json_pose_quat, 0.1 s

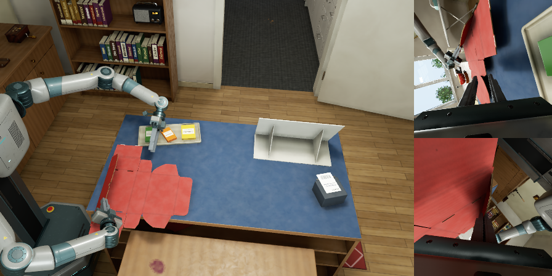R 536 -98 52, -44 84 -32, -70 -10 70, 2. L 695 233 81, -7 -87 -49, 3 48 -87, 32. Base. Camera 1117 -955 1429, -7 69 -72, 99 11 1
{"right": {"position": [0.536, -0.098, 0.052], "rotation": [0.072, -0.467, 0.666, 0.577], "gripper": 0.002}, "left": {"position": [0.695, 0.233, 0.081], "rotation": [0.022, -0.031, -0.861, 0.507], "gripper": 0.032}, "base": [0.000, 0.000, 0.000]}

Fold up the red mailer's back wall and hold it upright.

{"right": {"position": [0.535, -0.098, 0.050], "rotation": [0.074, -0.466, 0.664, 0.580], "gripper": 0.000}, "left": {"position": [0.700, 0.231, 0.064], "rotation": [0.019, -0.022, -0.861, 0.507]}}
